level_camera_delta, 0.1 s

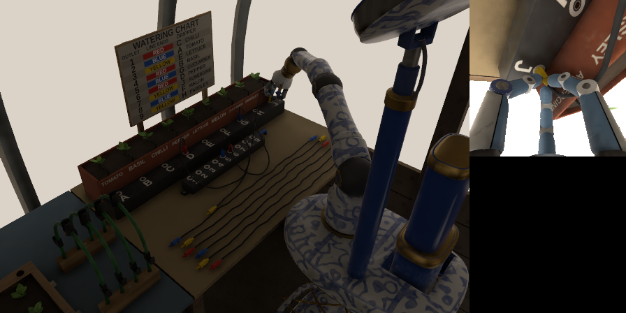R 145 938 1638, -38 85 36, -62 -53 58, 9, tips 0 -18 146, 11 2 144, -8 2 143. Base. Camera 1037, -1 62 79, 100 1 0

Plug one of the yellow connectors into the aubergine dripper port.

R500498499500500500491t500500500i494500497m505500497 B500500500
